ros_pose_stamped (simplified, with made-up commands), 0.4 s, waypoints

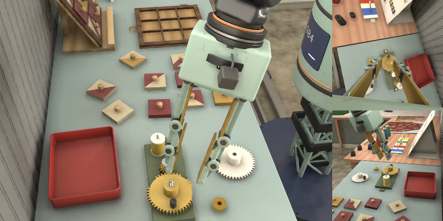R 553 424 113, 27 24 -93, 91 -39 17, 44. Camera 650 848 673, -9 -70 -70, -99 12 1
pose: {position: {x: 0.5531, y: 0.4242, z: 0.1125}, orientation: {x: -0.812, y: -0.554, z: -0.183, w: 0.022}}
gripper: {position: 0.0443}

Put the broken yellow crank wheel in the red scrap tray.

pose: {position: {x: 0.5743, y: 0.4152, z: 0.1069}, orientation: {x: -0.854, y: -0.456, z: -0.230, w: 0.095}}
